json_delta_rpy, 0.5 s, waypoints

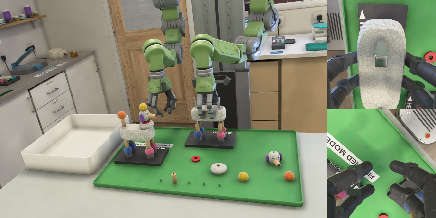R 411 -170 131, 0 0 -100, -71 71 0, 22, tips 19 -19 146, 18 19 147, -18 19 146, -18 -19 146. L 434 22 140, -1 0 -100, 100 -1 -1, 51, tips 18 33 146, 18 -34 147, -18 -34 146, -18 33 146. Base. Camera 1502 264 647, -85 -34 -40, -31 94 -15

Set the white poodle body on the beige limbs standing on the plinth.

{"right": {"position": {"x": -0.4, "y": 0.6, "z": 0.3}, "rotation": {"roll": -0.1, "pitch": -0.1, "yaw": 0.1}, "thumb": {"thumb_x": 0.0, "thumb_y": -0.1, "thumb_z": -0.1}, "index": {"index_x": 0.0, "index_y": -0.1, "index_z": 0.0}, "middle": {"middle_x": 0.0, "middle_y": 0.1, "middle_z": 0.0}, "ring": {"ring_x": 0.0, "ring_y": 0.0, "ring_z": -0.1}}, "left": {"position": {"x": 0.0, "y": -0.2, "z": -10.7}, "grip": 0.29, "thumb": {"thumb_x": 0.0, "thumb_y": -23.2, "thumb_z": -7.2}, "index": {"index_x": 0.0, "index_y": 34.7, "index_z": -11.5}, "middle": {"middle_x": 0.0, "middle_y": 34.6, "middle_z": -11.5}, "ring": {"ring_x": 0.0, "ring_y": -32.6, "ring_z": -11.2}}, "base": {"forward": -0.4, "left": 0.0, "turn_left": 0.0}}
